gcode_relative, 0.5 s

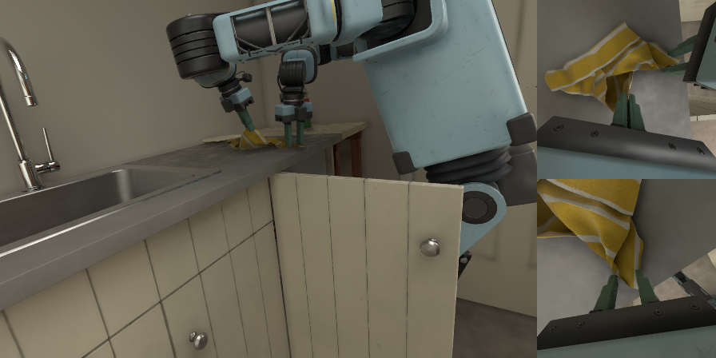R 354 58 929, 12 -6 -99, -42 -91 1, 32. L 474 124 992, -12 -35 -93, -94 34 -1, 2. Base. Camera -97 839 1064, 57 -78 -26, -82 -56 -12

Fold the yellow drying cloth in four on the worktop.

T1 G91 G1 X0.6 Y-0.3 Z-4.2
T2 G91 G1 X0.0 Y0.0 Z0.0 A0.0 B0.0 C0.0 S3.6
